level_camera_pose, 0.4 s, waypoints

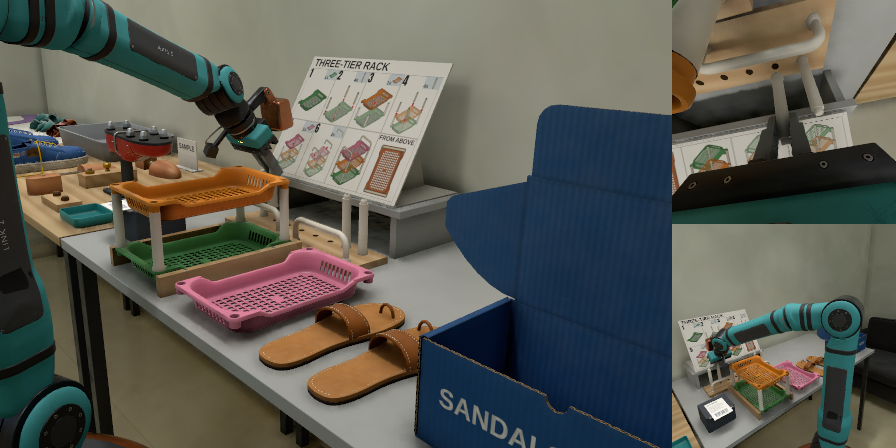R -134 285 1341, 44 80 41, -68 0 74, 16. Base. Camera 1195, 0 29 96, 100 -1 0
R466571585544580541432500574016 B500500500

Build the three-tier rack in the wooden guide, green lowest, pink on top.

R449552574537580548421499561000
